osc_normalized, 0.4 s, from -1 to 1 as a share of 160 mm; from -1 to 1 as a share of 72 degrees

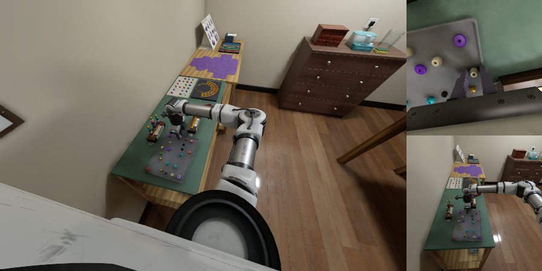R 692 282 23, 0 0 -100, 100 0 0, 24. Base. Camera 243 19 662, 60 16 -79, 25 -97 0

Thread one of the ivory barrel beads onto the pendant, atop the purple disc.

[0.000, 0.000, 0.000, 0.000, 0.000, 0.000, 0.81, 0.000, 0.000, 0.000]
